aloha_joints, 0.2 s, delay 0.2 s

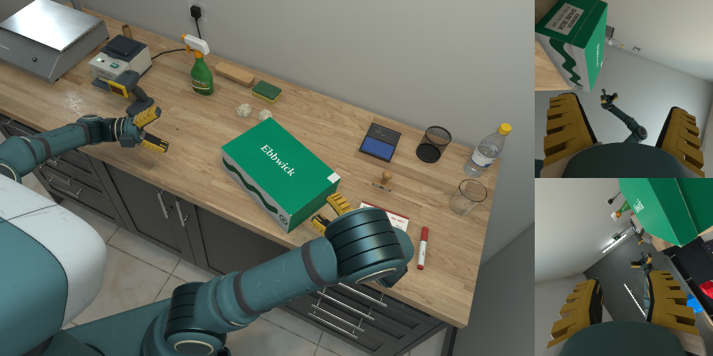R joints 111 22 24 118 65 90 -40, 234 -527 214, 93 37 -1, -18 42 -89, 53. L joints -7 70 16 65 61 72 156, 597 -198 217, -31 -95 2, 17 -4 98, 83. Torso joints 179. Camera -177 -213 1045, 53 -21 -82, -31 -95 3
[-0.124, 1.224, 0.271, 1.140, 1.070, 1.265, 2.722, 0.95, 1.941, 0.387, 0.418, 2.068, 1.128, 1.579, -0.702, 0.61, 0.179]

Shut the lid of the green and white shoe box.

[-0.125, 1.224, 0.271, 1.140, 1.069, 1.265, 2.723, 0.95, 1.960, 0.350, 0.398, 2.051, 1.120, 1.642, -0.668, 0.60, 0.178]
